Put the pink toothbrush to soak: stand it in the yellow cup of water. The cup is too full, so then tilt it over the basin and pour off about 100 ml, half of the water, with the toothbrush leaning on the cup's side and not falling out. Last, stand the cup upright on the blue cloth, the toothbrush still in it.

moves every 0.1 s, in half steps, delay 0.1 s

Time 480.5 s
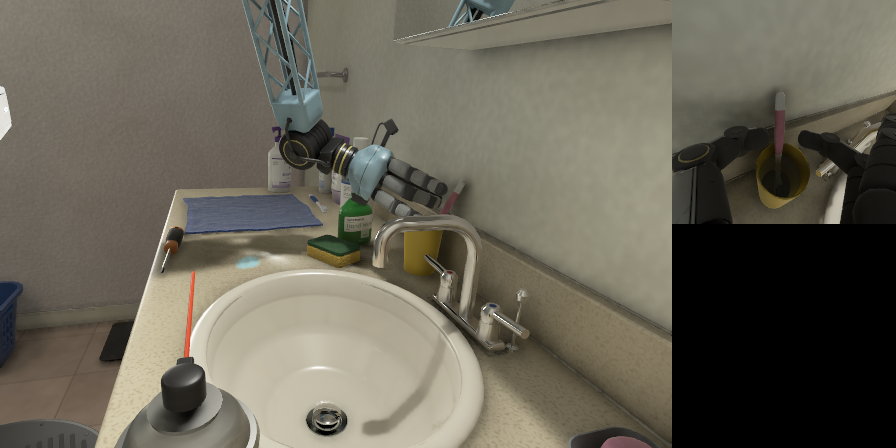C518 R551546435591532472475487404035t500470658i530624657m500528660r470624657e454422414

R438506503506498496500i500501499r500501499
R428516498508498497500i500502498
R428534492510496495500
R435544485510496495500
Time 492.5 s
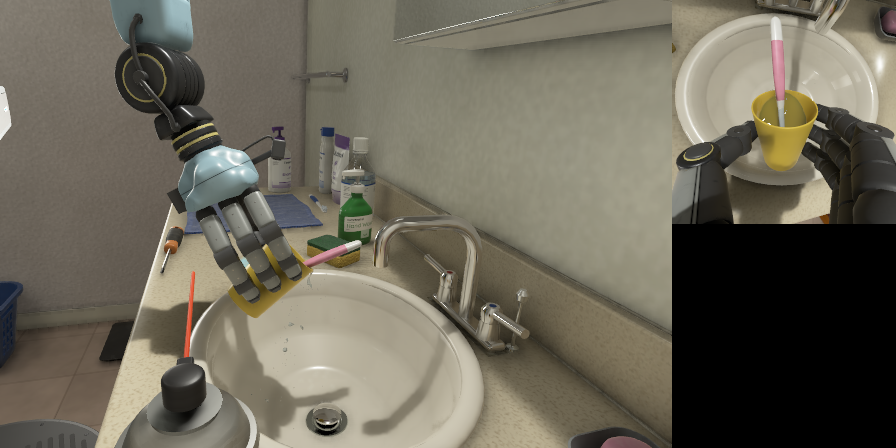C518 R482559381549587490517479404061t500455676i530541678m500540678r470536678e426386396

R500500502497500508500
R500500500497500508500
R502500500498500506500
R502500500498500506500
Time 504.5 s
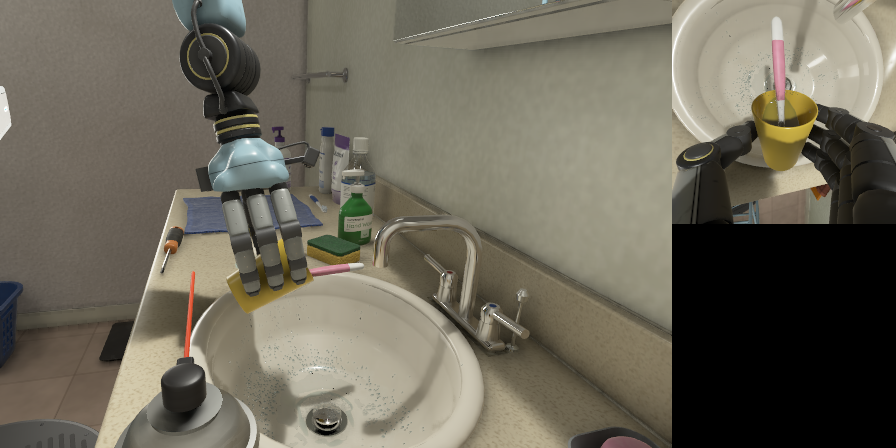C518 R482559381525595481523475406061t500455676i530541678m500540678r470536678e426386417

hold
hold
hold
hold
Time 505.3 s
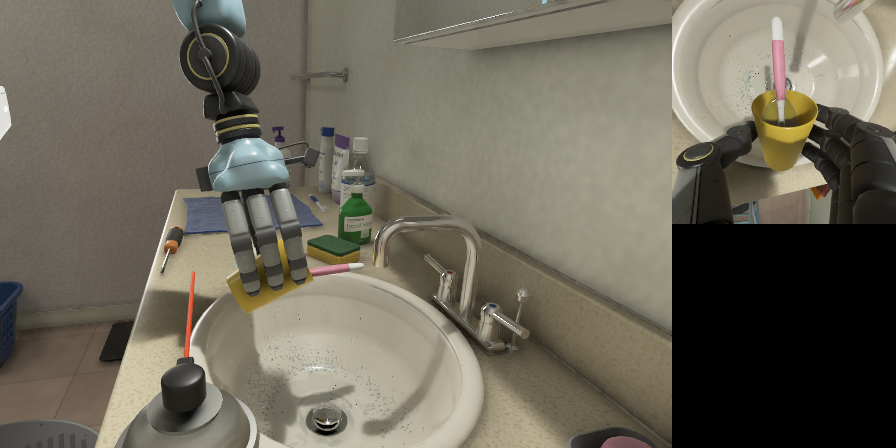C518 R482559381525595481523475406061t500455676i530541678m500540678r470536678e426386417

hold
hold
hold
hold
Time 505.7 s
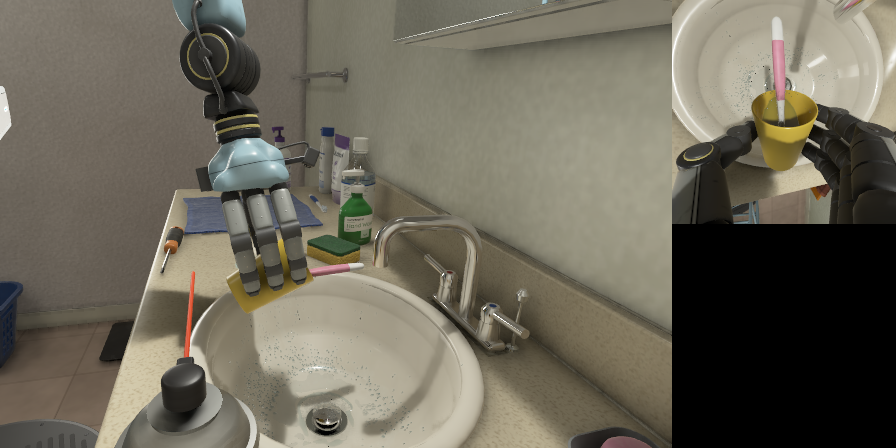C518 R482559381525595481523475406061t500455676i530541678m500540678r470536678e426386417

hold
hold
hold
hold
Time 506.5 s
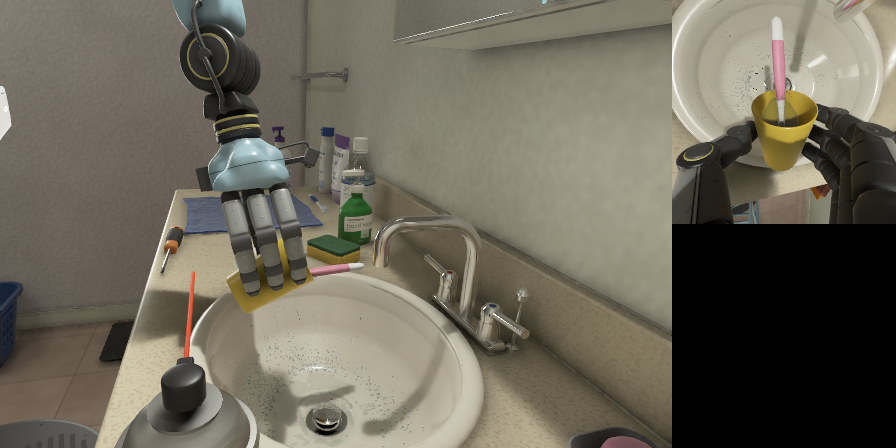C518 R482559381525595481523475406061t500455676i530541678m500540678r470536678e426386417

hold
hold
hold
hold
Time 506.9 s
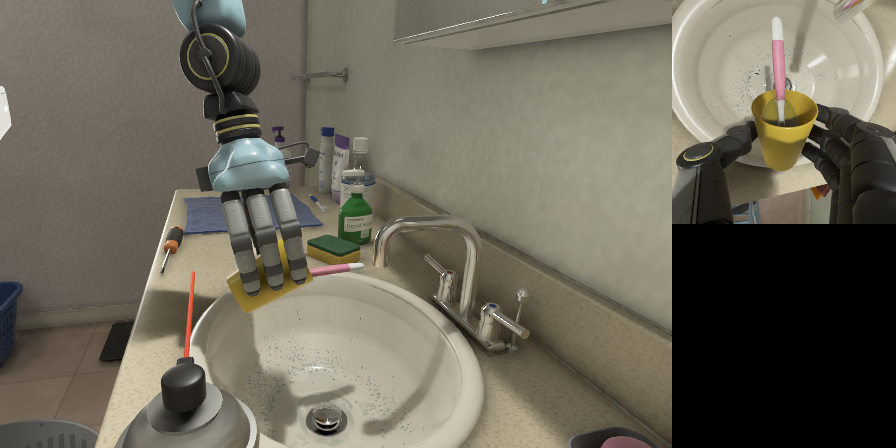C518 R482559381525595481523475406061t500455676i530541678m500540678r470536678e426386417

hold
hold
hold
hold
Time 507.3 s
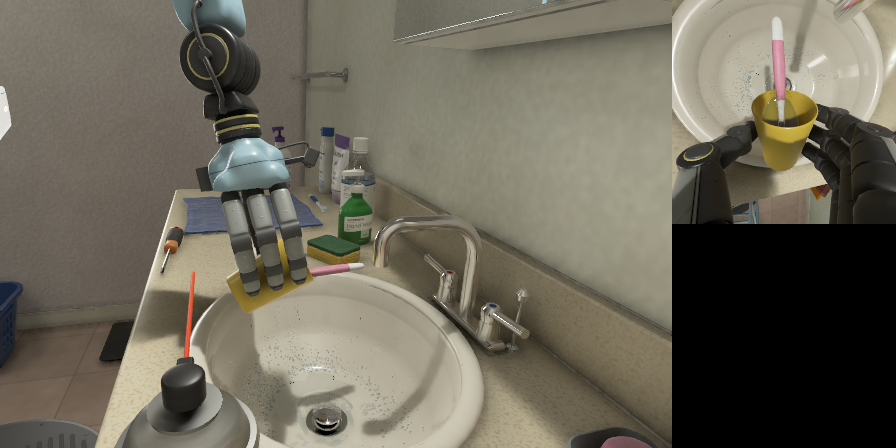C518 R482559381525595481523475406061t500455676i530541678m500540678r470536678e426386417

hold
hold
hold
hold
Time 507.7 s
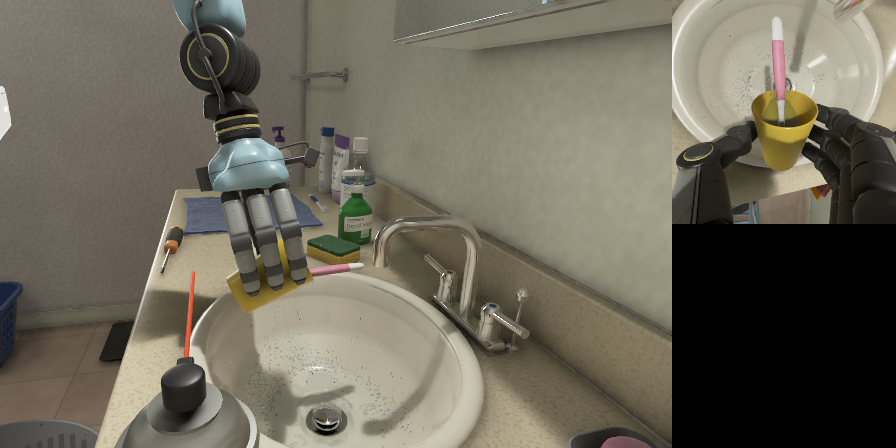C518 R482559381525595481523475406061t500455676i530541678m500540678r470536678e426386417

hold
hold
hold
hold
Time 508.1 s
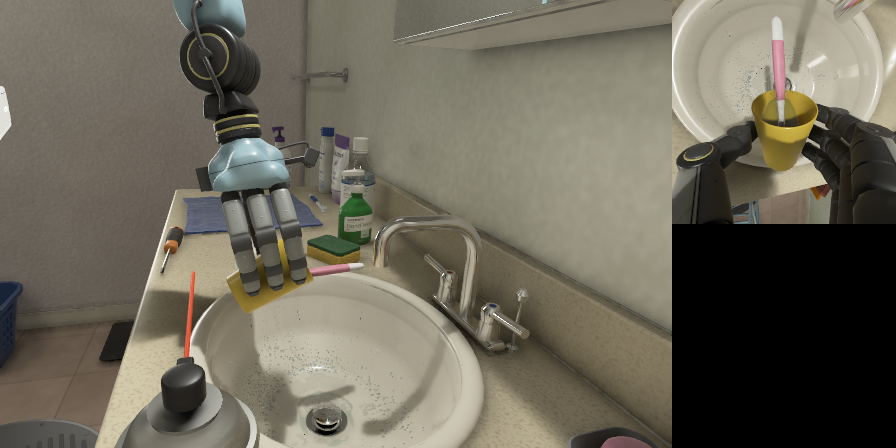C518 R482559381525595481523475406061t500455676i530541678m500540678r470536678e426386417

hold
hold
hold
hold
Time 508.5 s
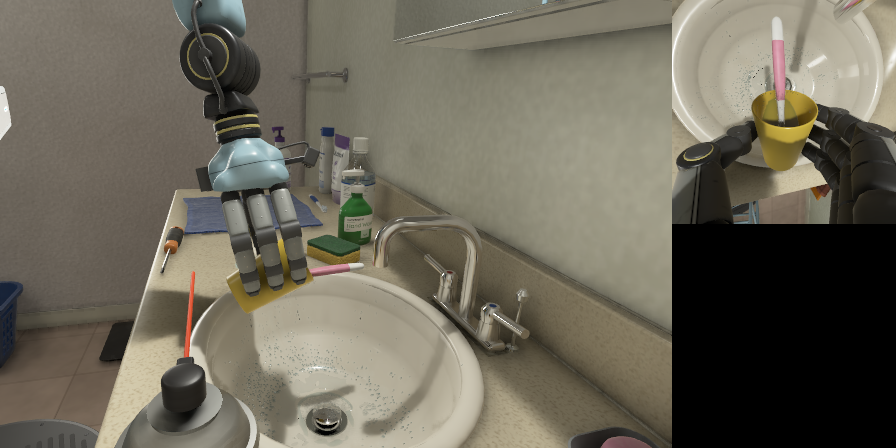C518 R482559381525595481523475406061t500455676i530541678m500540678r470536678e426386417

hold
hold
hold
hold
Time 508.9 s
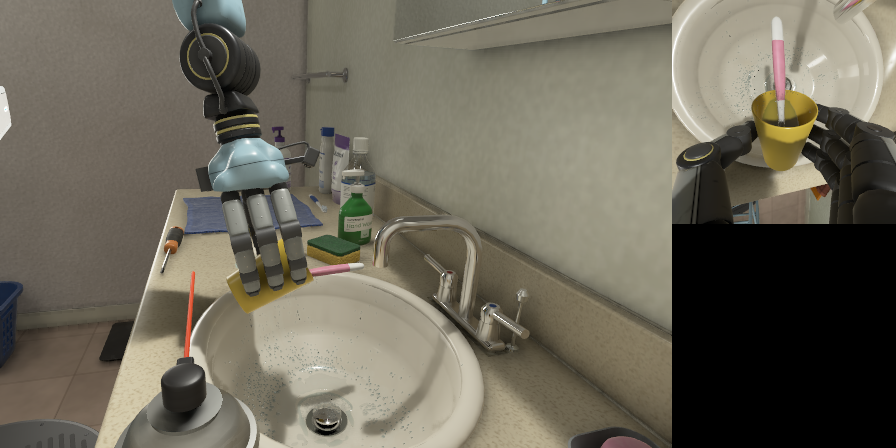C518 R482559381525595481523475406061t500455676i530541678m500540678r470536678e426386417

hold
hold
hold
R500500500498500502500
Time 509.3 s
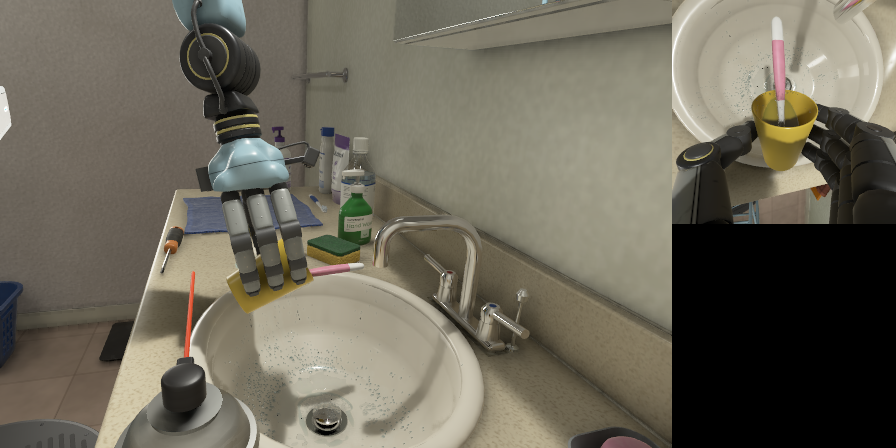C518 R482559381525595481523475406061t500455676i530541678m500540678r470536678e426386417

hold
R502498500
R500498498500500502500
R500498500
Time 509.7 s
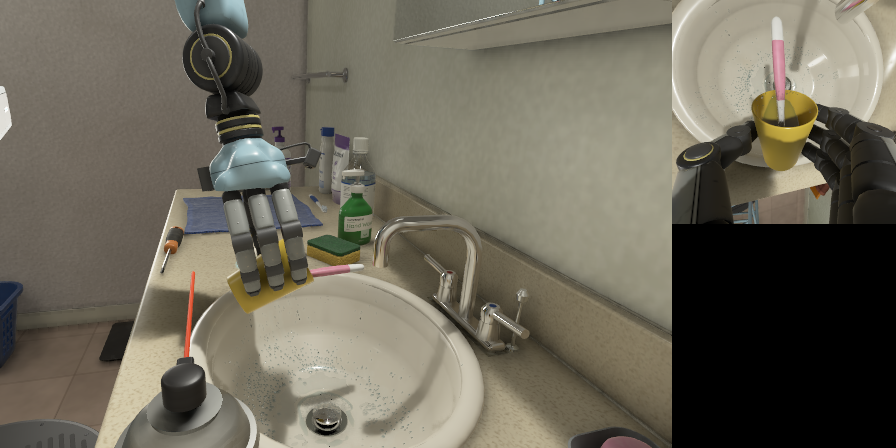C518 R482559381525595480523474406061t500455676i530541678m500540678r470536678e427387418

R500498502500500502500
hold
hold
hold
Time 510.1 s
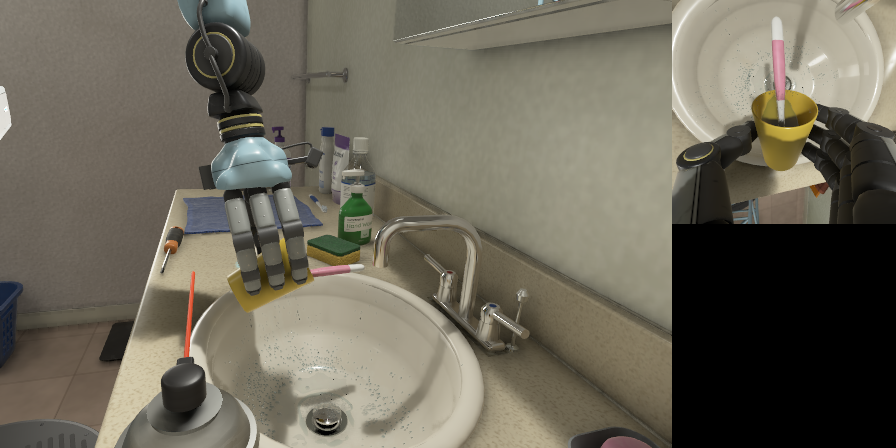C518 R482559381524595480524474406061t500455676i530541678m500540678r470536678e427387419

hold
hold
hold
hold
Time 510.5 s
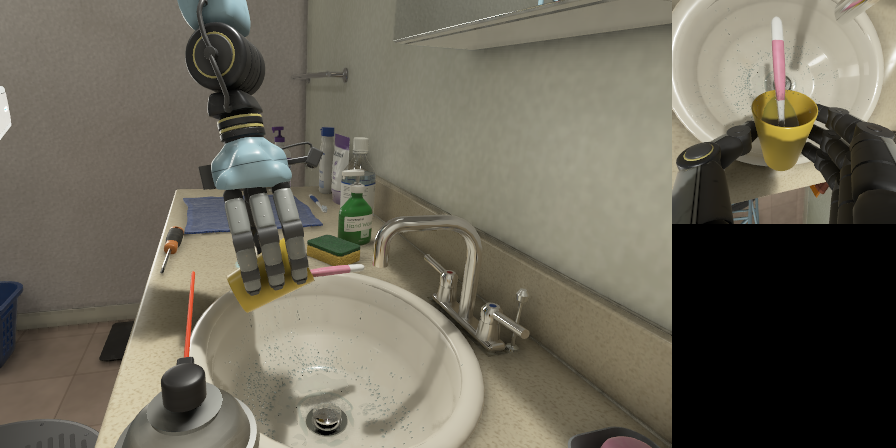C518 R482559381524595480524474406061t500455676i530541678m500540678r470536678e427387419

hold
hold
hold
R500500500500500498500
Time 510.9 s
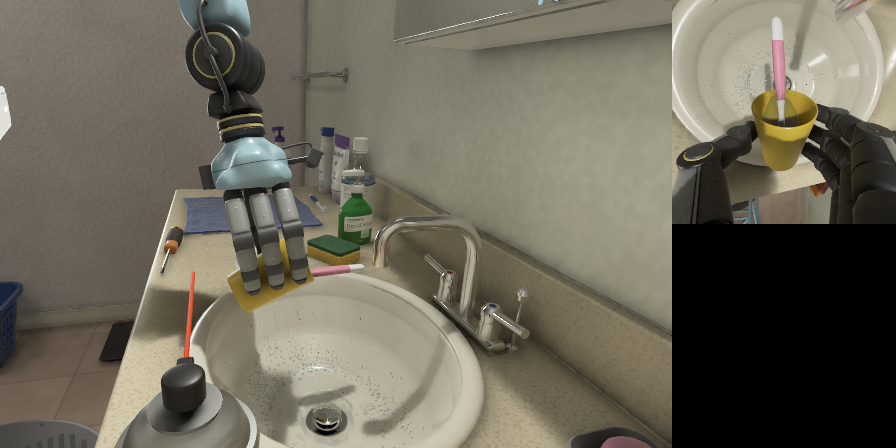C518 R482559381524595480524474406061t500455676i530541678m500540678r470536678e427387419

R498502500502500496500
R496504498505500490500
R494506498505500484500
R494504498508500479500
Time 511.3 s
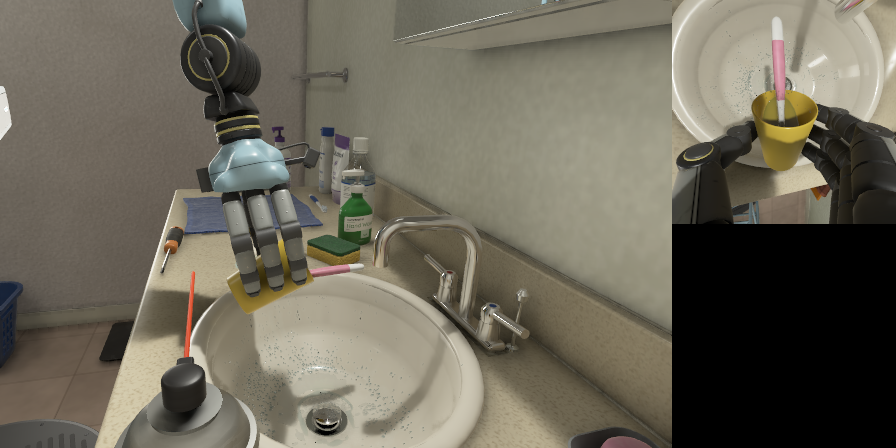C518 R482559381527595481523475406061t500455676i530541678m500540678r470536678e427386416

R494500500510500475500
R492496497512500471500
R494494498513500469500
R496494500515500469500
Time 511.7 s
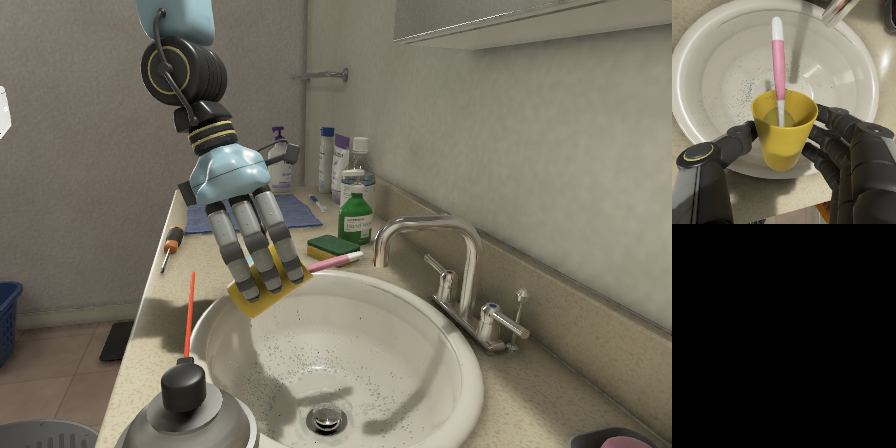C518 R482560381543590487519477404061t500455676i530541678m500540678r470536678e426386402

R496496500515500469500
R498494504513500469500
R503494514513500469500
R509494533513504469500
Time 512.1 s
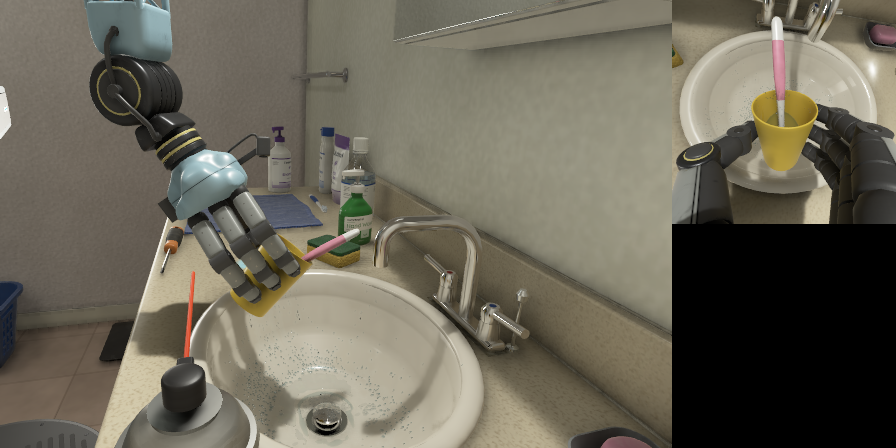C518 R481558381561579494514482403061t500455676i530541678m500540678r470536678e428389387

R518494546510506471500e540542505
R521494560508508471500
R525492568508510471500
R522492576509510469500
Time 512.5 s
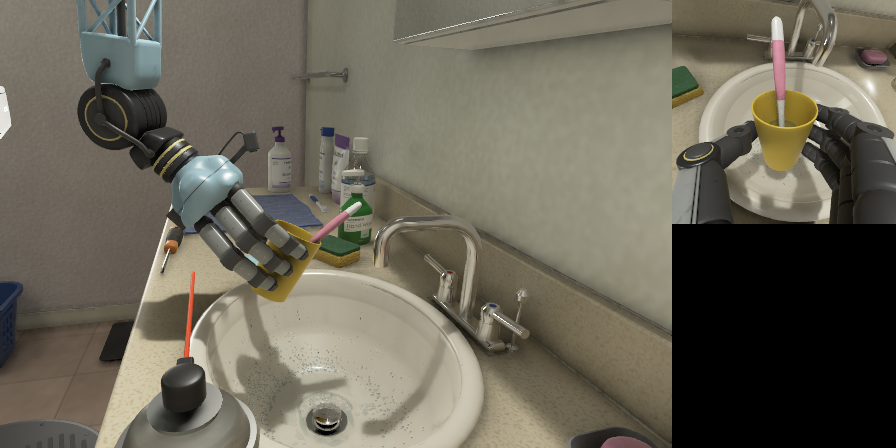C518 R484557388574567497508487401061t500455676i530541678m500540678r470536678e435396386

R519492584509508469500
R510494597508504473500
R500496602508500477500
R488496603506496480500
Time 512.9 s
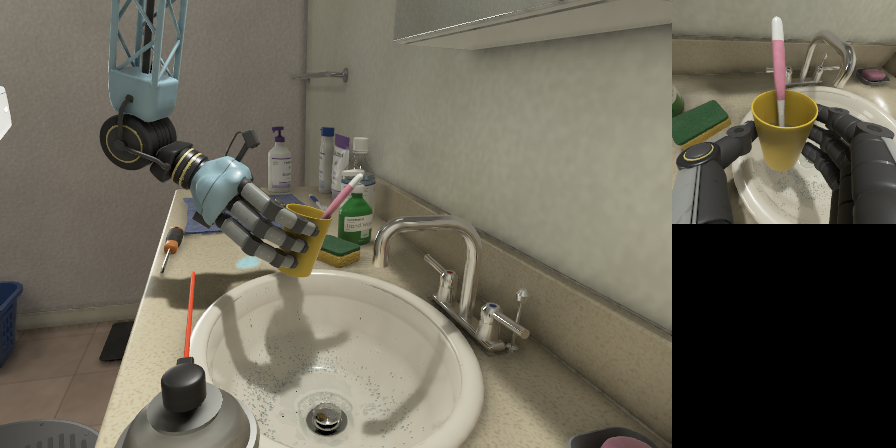C518 R489555407587548495498493400061t500455676i530541678m500540678r470536678e445408396

R482498605505494484500
R476498604505490488500
R472500604505488490500
R468500602503486490500
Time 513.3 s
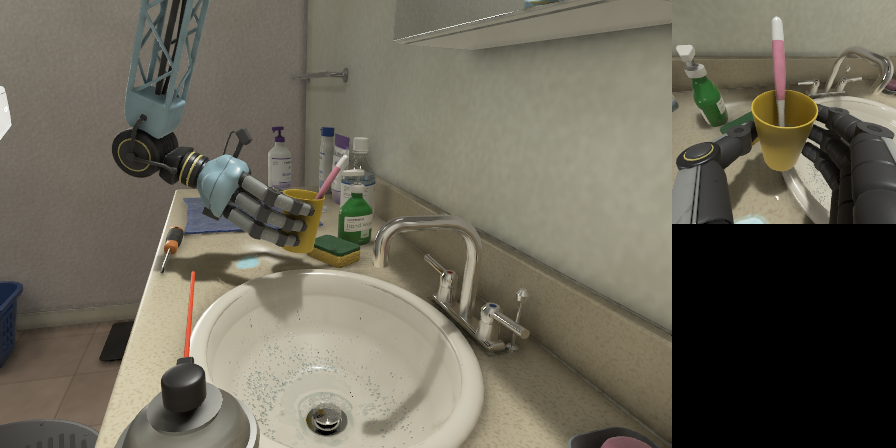C518 R486554429592539500502497400061t500455676i530541678m500540678r470536678e452417409

R466500604503486492500
R464500601502484494500
R462500599502484496500
R462502597502484496500
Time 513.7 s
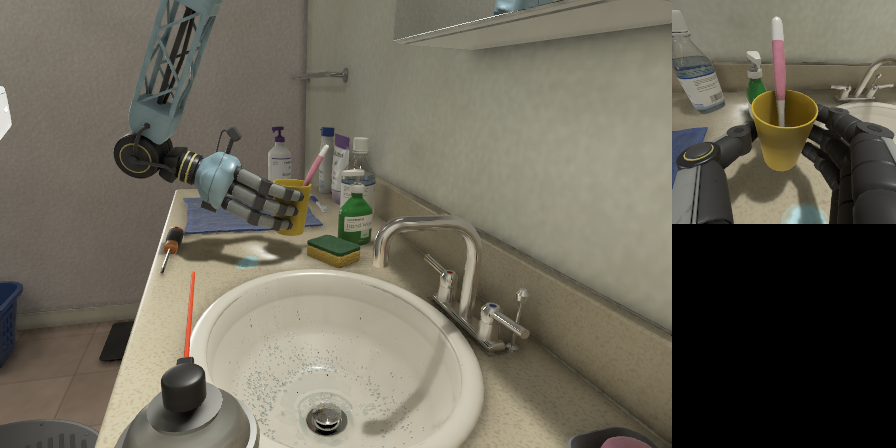C518 R479554451594534510511499401061t500455676i530541678m500540678r470536678e454424423

R462504597502484496500
R462504593500484496500
R463504591500484496500
R461504589502486498500
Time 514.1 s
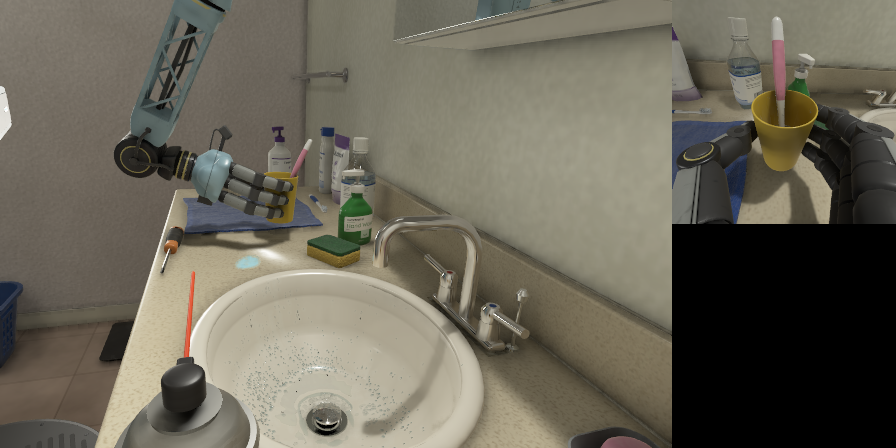C518 R471554471593531521522499402061t500455676i530541678m500540678r470536678e453429436

R463506585502486498500
R463508581502486498500
R464512579502486498500
R464514573500488498500
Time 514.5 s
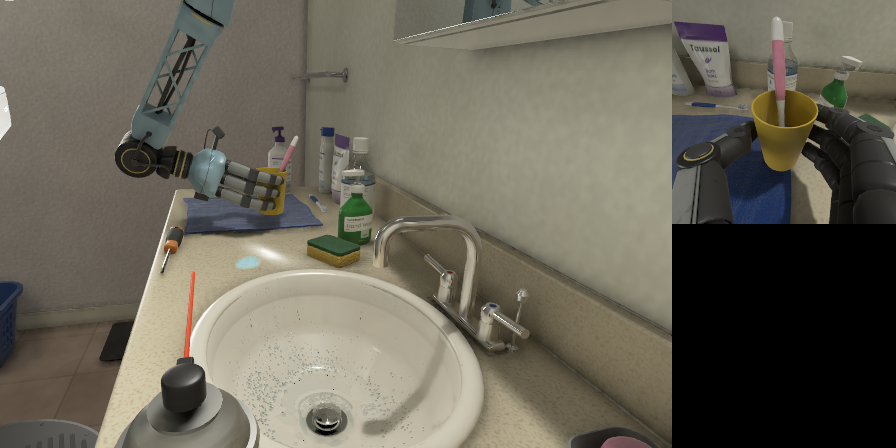C518 R463556490591529530531500405061t500455676i530541678m500540678r470536678e451434448

R465518565500488500500e484520553
R467518558500488500500
R474518550500490500500
R481520537500494500500
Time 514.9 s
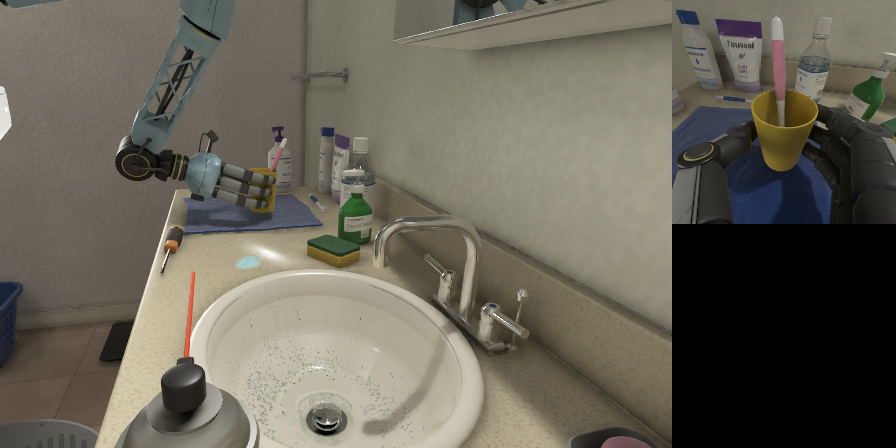C518 R456559503588529537538500408061t500455676i530541678m500540678r470536678e448439459

R488522523500496500500
R493518511
R498516502
R500512498
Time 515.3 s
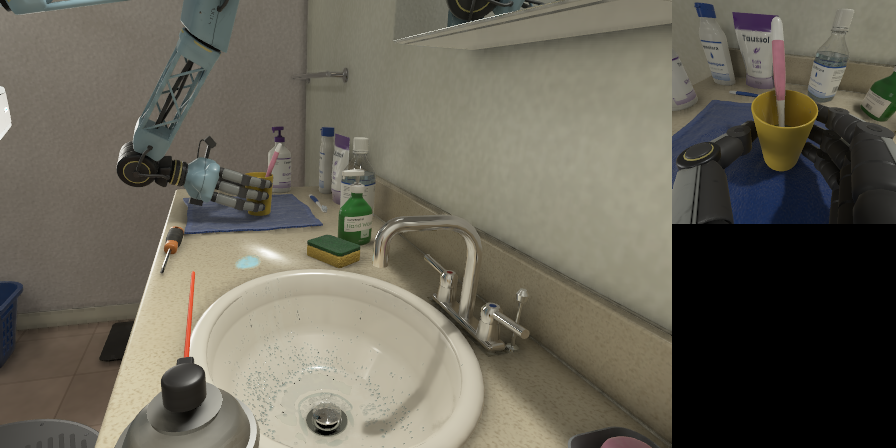C518 R453564510587528540542499409061t500455676i530541678m500540678r470536678e447444464

R502506498
R500502498
hold
R500502500500500502500
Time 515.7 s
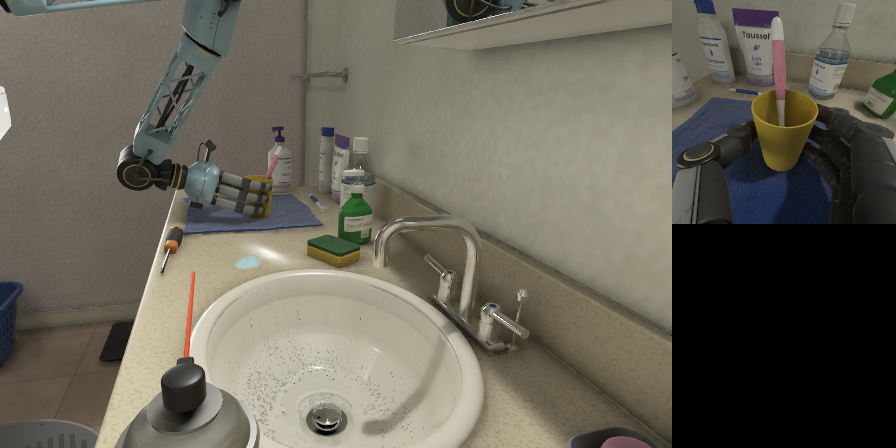C518 R453565510587529540542499409061t500455676i530541678m500540678r470536678e448446464

hold
hold
R500502500500500500500m500493499
Rt500506499i500499500m500499500r500501500
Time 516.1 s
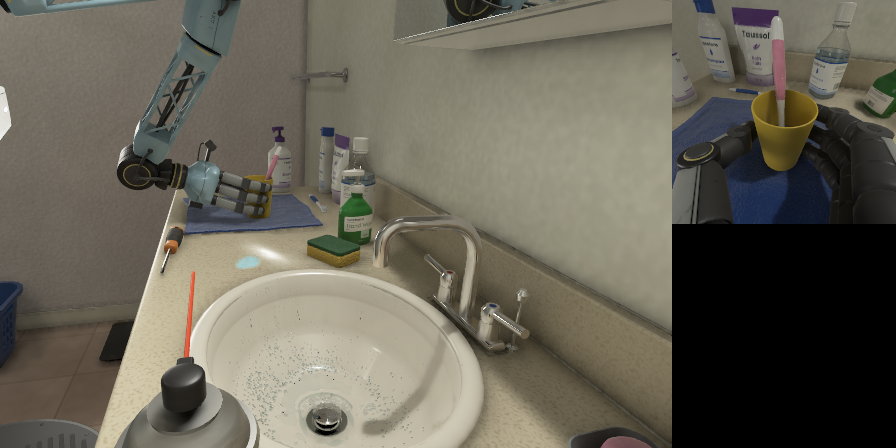C518 R453565510587529540542500409061t500455676i530541678m500540678r470536678e448445464

Rt500494500i500509500m500509500r500512500
Rt500486500i500515500m500516500r500517501
Rt500484500i500515500m500516500r500518500
Rt500489500i500509500m500510500
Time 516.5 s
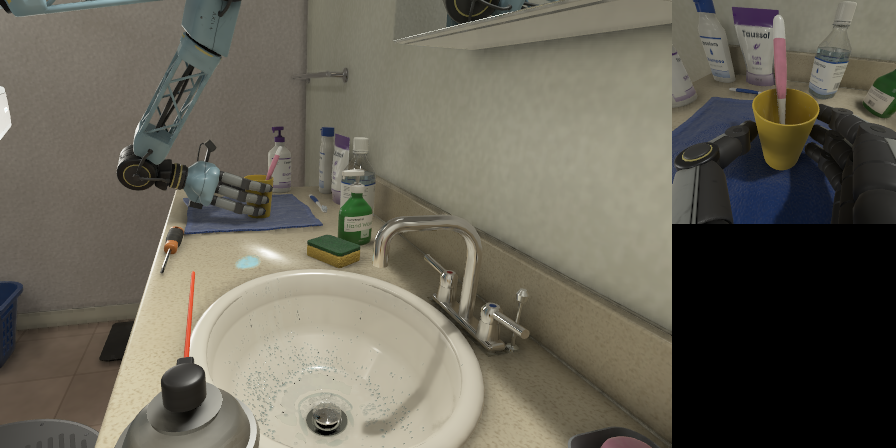C518 R453565510587529540542500409074t500451676i530549678m500548678r470546679e448446464

hold
hold
hold
R496498498
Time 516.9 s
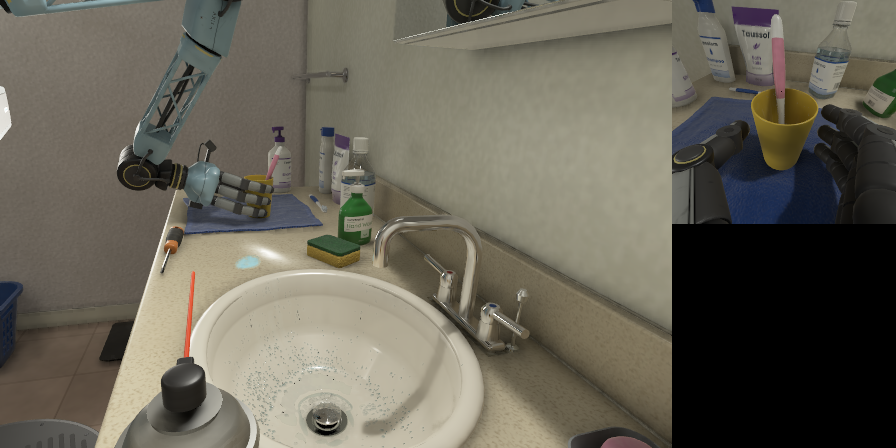C518 R453565510587529540542500409094t500440676i530558678m500557678r470557678e448446464

R490498495
R481496490
R471492486
R459488481
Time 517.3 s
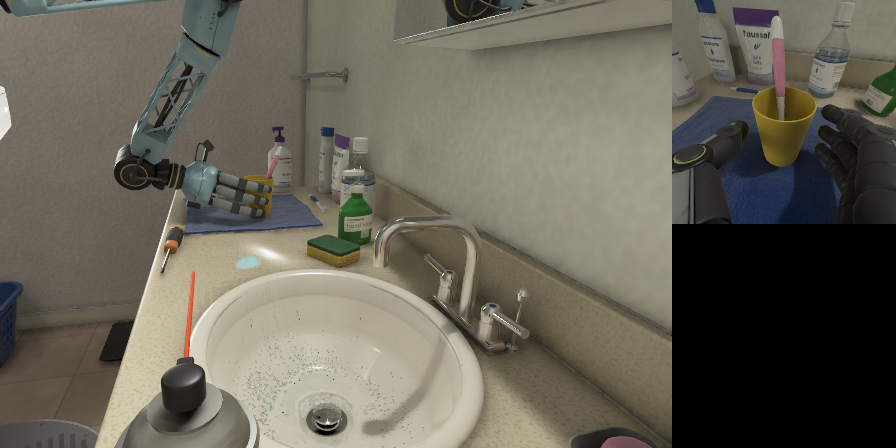C518 R451565509587529540542500409094t500440676i530558678m500558678r470557678e448446465

R452486478
R448482476
R450474476
R459470481
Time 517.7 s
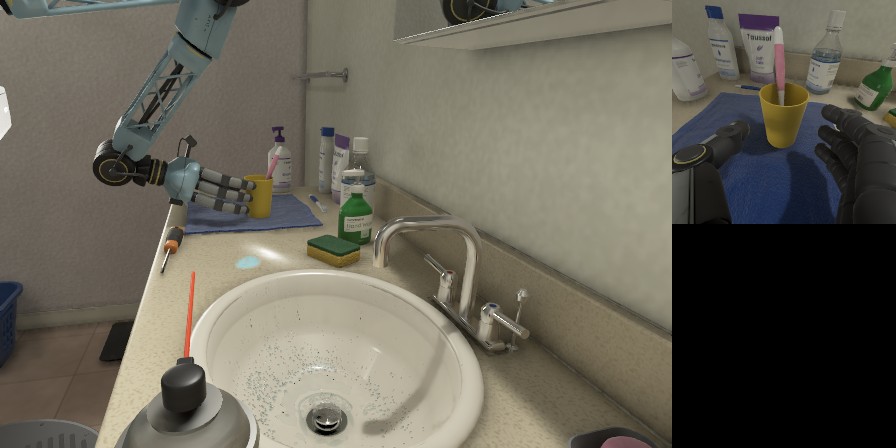C518 R441562504587529540542500409094t500440676i530558678m500558678r470557678e447447467

R469470485e480480522
R481476490e472472530
R488484495e474476528
R494492498
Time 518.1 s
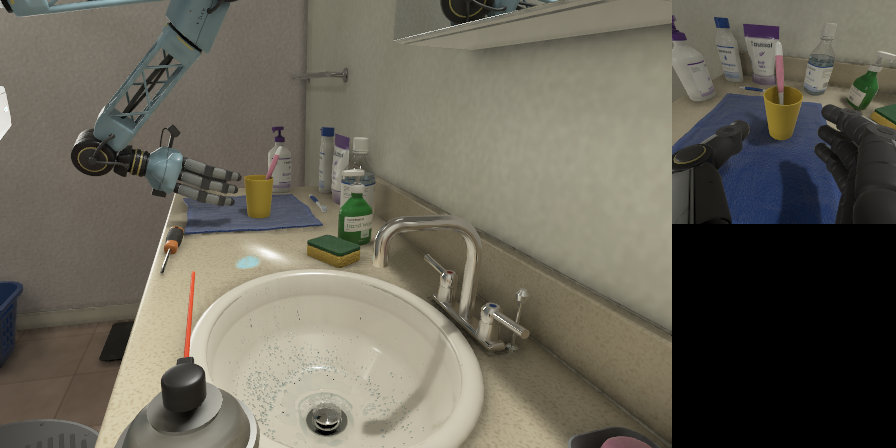C518 R434556501587529541543500409094t500440676i530558678m500558678r470557678e443444471

hold
hold
hold
hold
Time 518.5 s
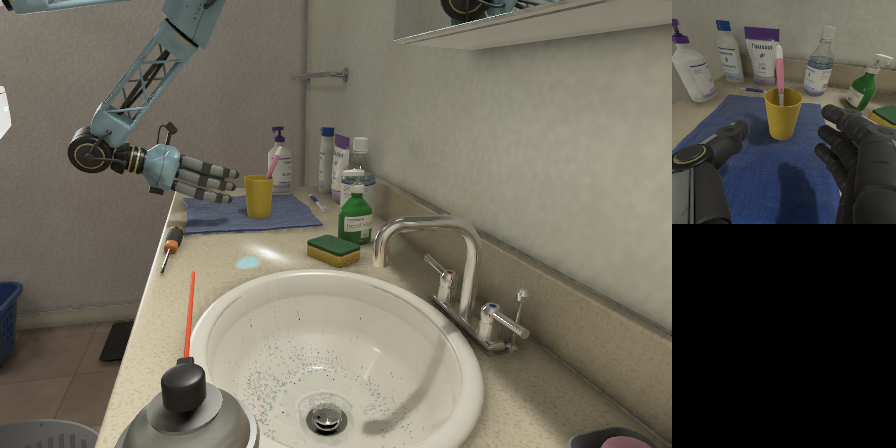C518 R433555501587529540542500409094t500440676i530558678m500558678r470557678e442442472

hold
hold
hold
hold
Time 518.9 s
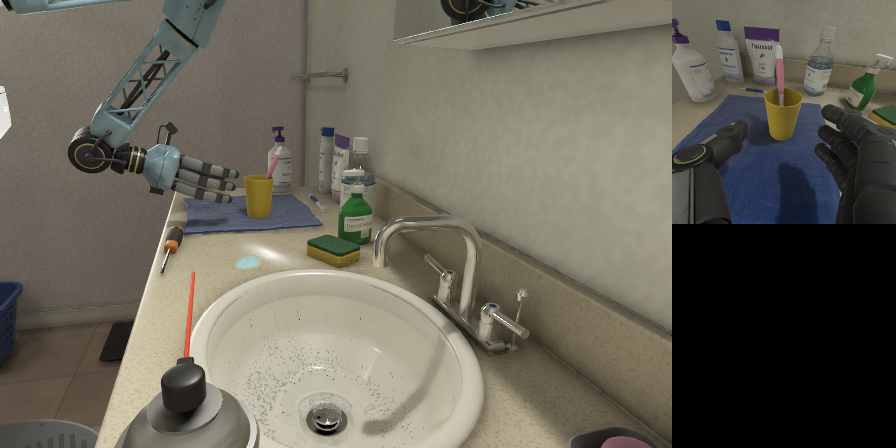C518 R434555501587529540542500409094t500440676i530558678m500558678r470557678e442442472

hold
hold
hold
hold
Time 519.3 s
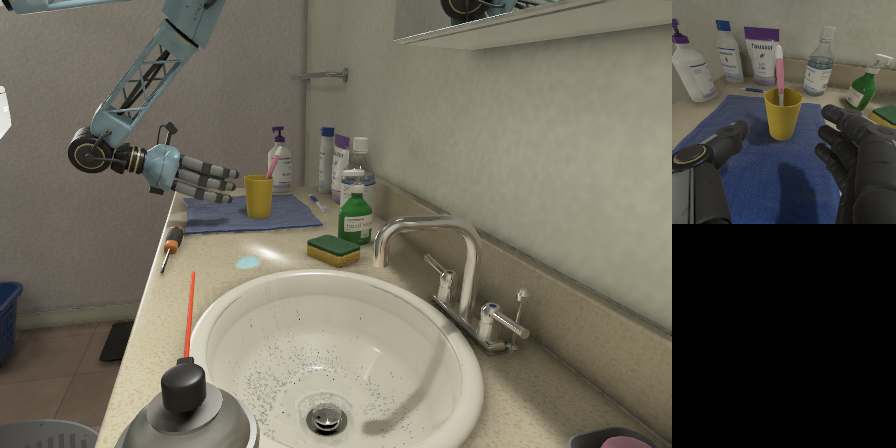C518 R434555501587529540542500409094t500440676i530558678m500558678r470557678e442442472

hold
hold
hold
hold
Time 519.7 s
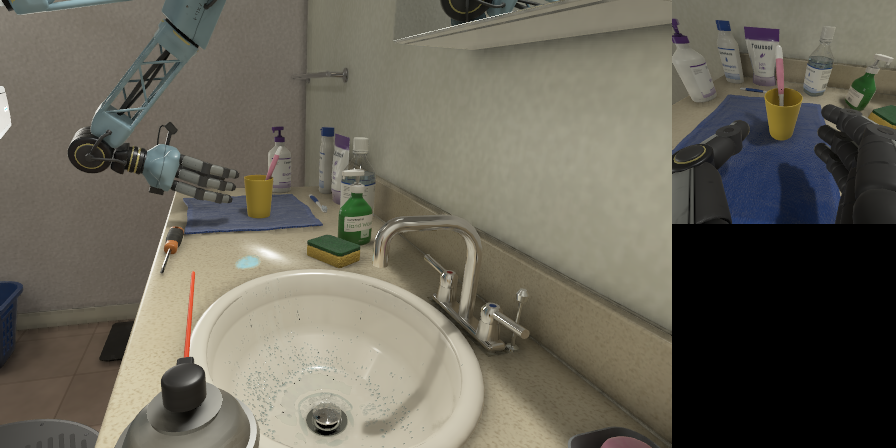C518 R434555501587529540542500409094t500440676i530558678m500558678r470557678e442442472

done
